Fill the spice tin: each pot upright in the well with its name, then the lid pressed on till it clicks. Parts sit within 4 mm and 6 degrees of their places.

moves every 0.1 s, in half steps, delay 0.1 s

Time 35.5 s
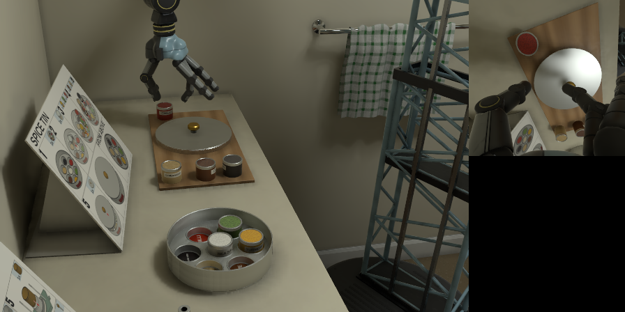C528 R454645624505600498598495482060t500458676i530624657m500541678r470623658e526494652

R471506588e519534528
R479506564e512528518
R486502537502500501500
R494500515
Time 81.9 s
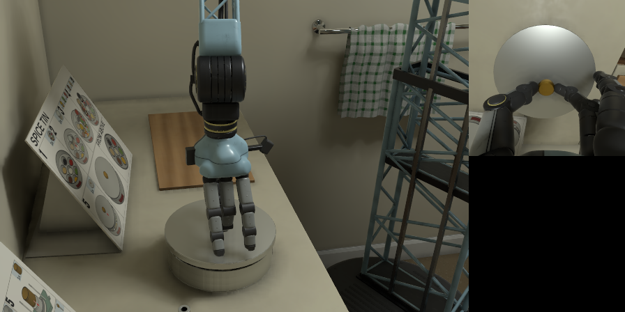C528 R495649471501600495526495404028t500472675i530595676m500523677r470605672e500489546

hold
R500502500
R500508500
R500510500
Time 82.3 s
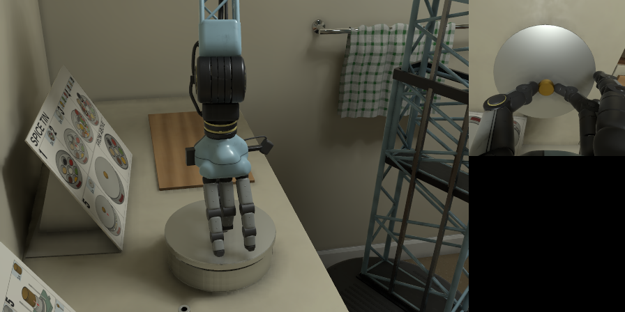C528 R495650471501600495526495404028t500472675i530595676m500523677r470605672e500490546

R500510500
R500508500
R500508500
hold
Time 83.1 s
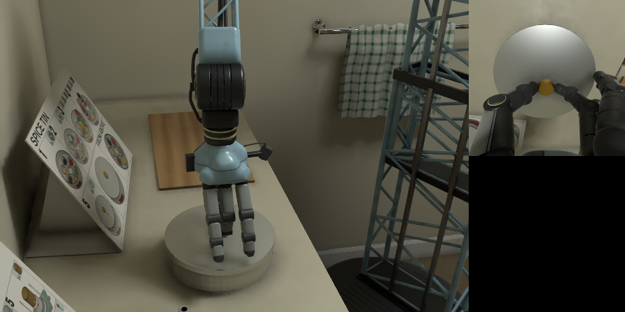C528 R495652471501600495526495404028t500472675i530595676m500523677r470606672e500492545

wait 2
R502504501t500519493m500472488
R500508500t500520493m500470488
R500510500t500521492m500470487
R500510500
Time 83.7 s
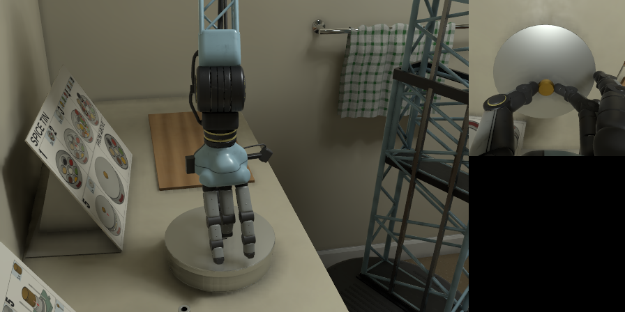C528 R495654471501600495526495404027t500472675i530595676m500523677r470606672e500493545

R500516500
R501518498
hold
hold
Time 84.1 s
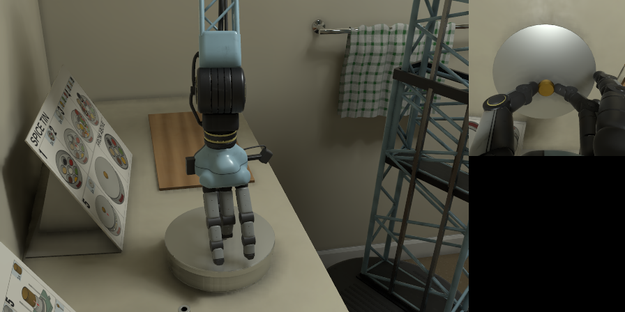C528 R495654471501600495527495404027t500472675i530595676m500522677r470606672e500493544

R500510500
R500504500
R500498500
R501492498
hold
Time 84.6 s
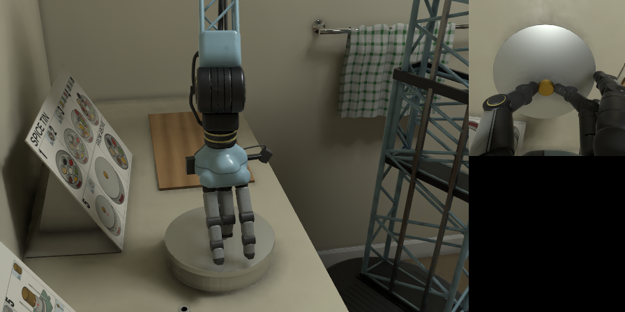C528 R495654471501600495527495404027t500472675i530595676m500523677r470606672e500492544

hold
R500494500
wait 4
R500498500t500511497m500484495r500501499e498504506
Rt500501500m500499500r500501500
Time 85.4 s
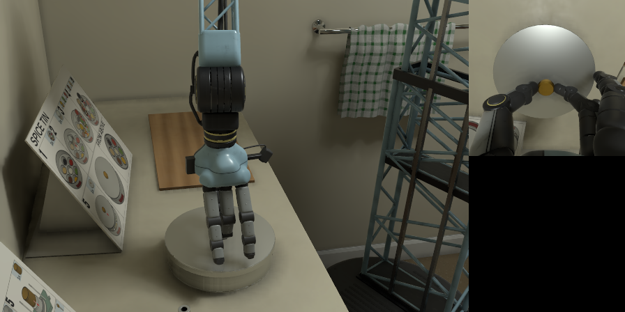C528 R495654471501600495527495404027t500472675i530595676m500523677r470606672e500493545

Rt500499500m500501500r500501500
R500496500
R500490500t500499499m500500499
R500482500m500500499
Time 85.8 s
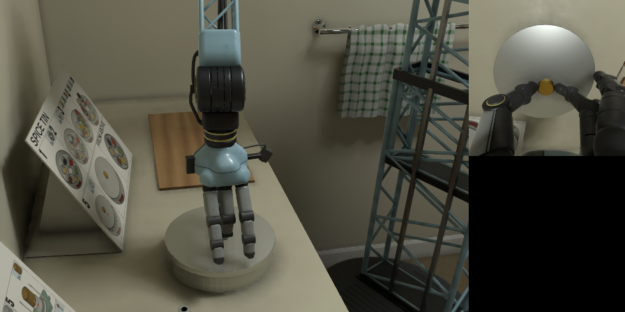C528 R495653471501600495526495404032t500470676i530595676m500525678r470606672e500492545

R502466501t500495500i500502499m500505500r500502499
R502446501t500491501i500514492m500510501r500508494
R500422500t500489501i500520489m500513501r500515489e507444525
R500406500t500488500i500518489m500514500e509438531
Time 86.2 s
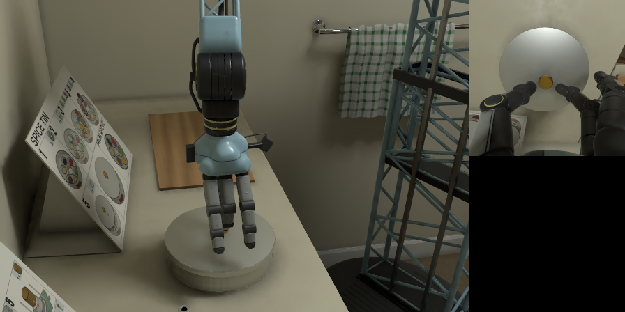C528 R495644471501600495527495404043t500464676i530602672m500531678r470609670e501483548

R500404500t500487500i500513491m500513500r500510492e512438531
R500414500t500487500i500511492m500512500r500506494
R500438500t500487500i500508494m500512500r500505496
R500462500t500489500i500505496m500511500
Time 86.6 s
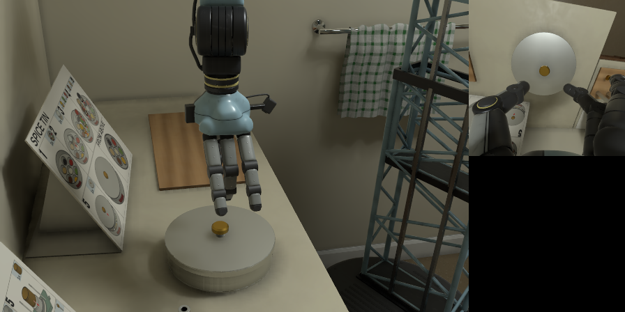C528 R495624471500600495527495404073t500450676i530622659m500547678r470619662e504470554

R500484500t500493500m500507500
Rt500497500r500504496
R500500500
Rr500504497
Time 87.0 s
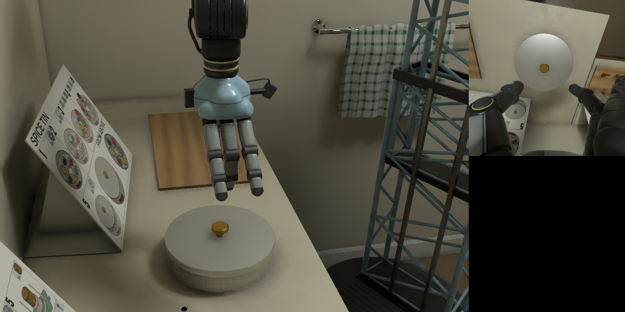C528 R495621471501600495527495404089t500443676i530624658m500555678r470622660e504468555

Rr500505496
Rr500503497
hold
hold
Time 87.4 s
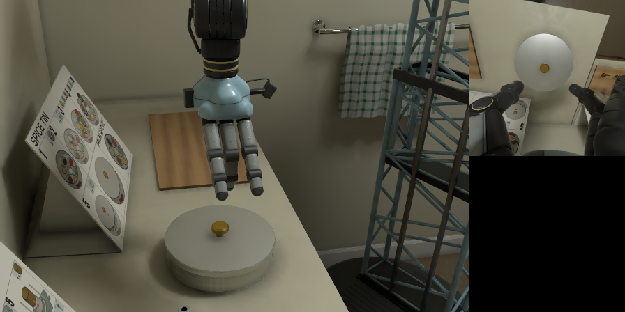C528 R495621471501600495527495404089t500443676i530624657m500555678r470624658e504468555

Rr500503497
hold
hold
hold
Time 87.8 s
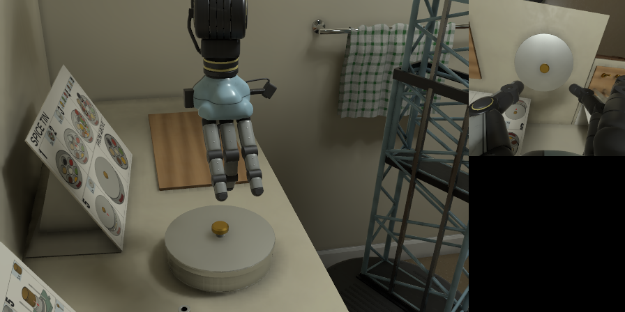C528 R495621471501600495527495404089t500443676i530624657m500555678r470622659e504468555

hold
hold
hold
hold
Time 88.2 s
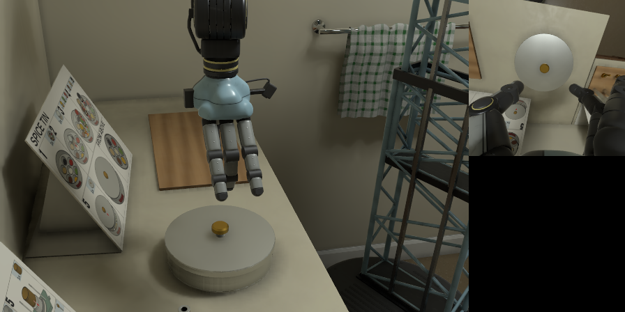C528 R495621471501600495527495404089t500443676i530624657m500555678r470622659e504468555

done
